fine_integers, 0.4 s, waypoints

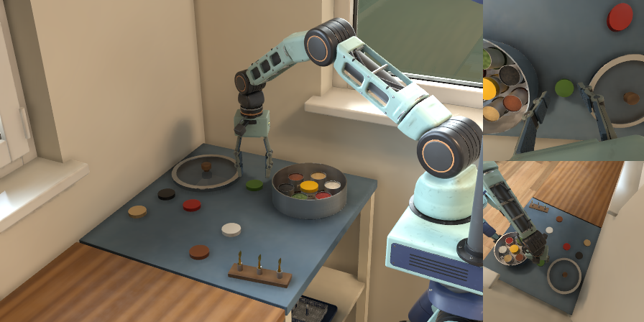R 628 -184 62, 0 0 -100, 93 37 0, 68. Base. Camera -254 1245 990, 48 -74 -47, -85 -52 -5
62816,-18355,6199,17590,26002,28,6765,0,0,0

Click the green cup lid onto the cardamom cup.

62920,-18316,2346,17578,26006,25,6767,-1,0,0
